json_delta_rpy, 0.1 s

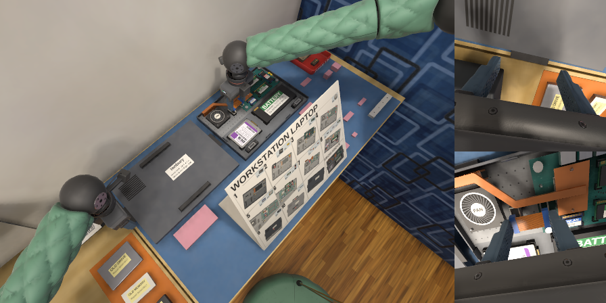R 769 -401 55, 0 1 -100, 1 -100 -1, 51. L 730 115 67, 0 0 -100, -100 0 0, 80. Base. Camera 401 -6 793, 31 -29 -90, -71 -70 -2

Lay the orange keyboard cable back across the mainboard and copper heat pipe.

{"right": {"position": {"x": 0.5, "y": -0.2, "z": -0.6}, "grip": 0.35}}
